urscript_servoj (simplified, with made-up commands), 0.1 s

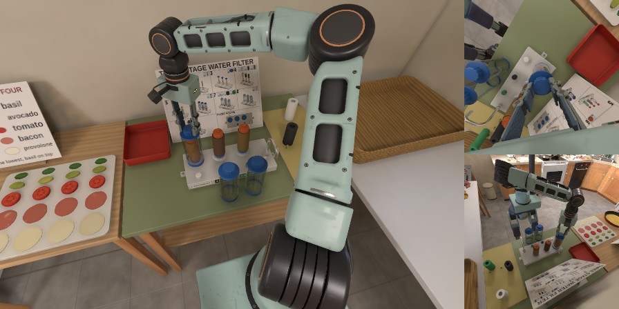R joints 36 59 82 97 -59 80 -86, 522 118 219, 0 0 -100, 62 78 0, 36. Torso joints 386. Base. Head -15 52. Camera -7 115 716, 60 -16 -78, -26 -96 0
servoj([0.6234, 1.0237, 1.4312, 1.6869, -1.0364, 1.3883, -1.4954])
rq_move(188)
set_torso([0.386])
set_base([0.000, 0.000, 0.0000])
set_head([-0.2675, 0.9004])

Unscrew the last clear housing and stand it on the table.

servoj([0.6226, 1.0830, 1.4905, 1.6711, -1.0887, 1.4555, -1.9451])
rq_move(208)
set_torso([0.384])
set_head([-0.2661, 0.8988])
